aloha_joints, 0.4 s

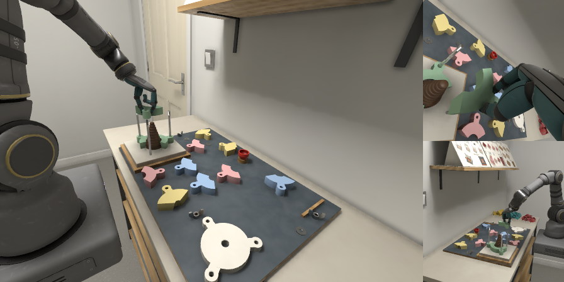R joints -45 9 12 108 -41 74 99, 350 241 209, -7 -12 -99, 87 -50 0, 8, tips 13 25 104, 13 53 105, 6 38 53. Torso joints 570. Base. Camera 169 -379 409, 53 72 -45, 82 -57 5
[-0.778, 0.156, 0.212, 1.877, -0.716, 1.290, 1.734, 0.10, 0.013, 0.025, 0.104, 0.013, 0.053, 0.105, 0.006, 0.038, 0.053, 0.570, 0.000, 0.000, 0.000]

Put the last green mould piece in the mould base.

[-0.787, 0.176, 0.216, 1.895, -0.746, 1.274, 1.753, 0.00, 0.016, 0.053, 0.091, 0.019, 0.022, 0.090, 0.006, 0.038, 0.053, 0.570, 0.000, 0.000, 0.000]
